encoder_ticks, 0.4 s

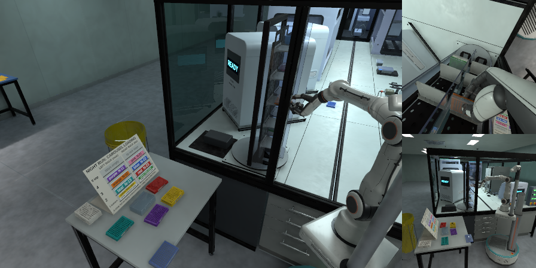R joints 24 -6 105 -124 -53 -45, 686 -125 507, 97 25 -4, -4 -2 -100, 11, tips 21 51 176, 33 83 177, 8 83 177, -14 61 80, -31 59 73. Torso joints 584. Base. Camera -278 897 1094, 77 -35 -53, -42 -91 -1
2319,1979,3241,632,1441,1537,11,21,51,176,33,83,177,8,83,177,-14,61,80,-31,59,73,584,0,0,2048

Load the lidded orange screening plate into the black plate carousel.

2318,1979,3240,628,1439,1542,16,21,48,176,34,86,178,9,86,178,-14,62,80,-30,59,73,584,0,0,2048
